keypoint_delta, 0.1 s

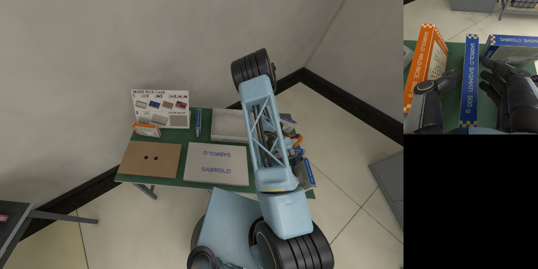R 575 911 474, 64 77 -7, -10 -1 -99, 41, tips 0 -33 175, 30 32 178, 0 32 178, -30 32 178. Base. Camera 1019, 0 84 55, 100 0 0

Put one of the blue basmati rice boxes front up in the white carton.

R503510499500500505499500496t500498500i500500500m500500500r500500500 B500500500
